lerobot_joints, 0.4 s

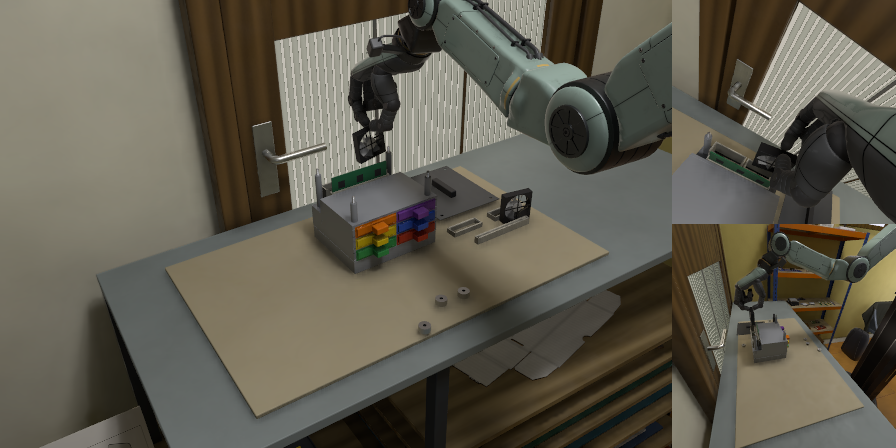R joints -8 39 68 9 -70 -3, 806 153 193, -3 11 -99, 98 21 -1, 1, tips 22 41 129, 25 68 131, 8 54 76, -13 51 67. Torso joints 827. Base. Camera -178 491 654, 82 -22 -53, -29 -95 -6
{"j1.pos": -7.6, "j2.pos": 38.9, "j3.pos": 67.6, "j4.pos": 8.7, "j5.pos": -70.4, "j6.pos": -2.6, "grip.pos": 1, "thumb_x.pos": 22.3, "thumb_y.pos": 40.7, "thumb_z.pos": 129.0, "index_x.pos": 24.8, "index_y.pos": 68.2, "index_z.pos": 131.2, "middle_x.pos": 8.4, "middle_y.pos": 54.0, "middle_z.pos": 76.0, "ring_x.pos": -13.4, "ring_y.pos": 51.1, "ring_z.pos": 67.1, "t1.pos": 826.9, "forward.pos": 0.0, "left.pos": 0.0, "turn_left.pos": 0.0}

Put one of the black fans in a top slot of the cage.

{"j1.pos": -5.4, "j2.pos": 39.4, "j3.pos": 65.6, "j4.pos": 14.3, "j5.pos": -70.2, "j6.pos": -0.5, "grip.pos": 0, "thumb_x.pos": 23.4, "thumb_y.pos": 48.3, "thumb_z.pos": 125.7, "index_x.pos": 25.9, "index_y.pos": 61.2, "index_z.pos": 127.6, "middle_x.pos": 8.4, "middle_y.pos": 53.2, "middle_z.pos": 76.5, "ring_x.pos": -13.4, "ring_y.pos": 51.2, "ring_z.pos": 67.0, "t1.pos": 826.9, "forward.pos": 0.1, "left.pos": 0.0, "turn_left.pos": 0.0}
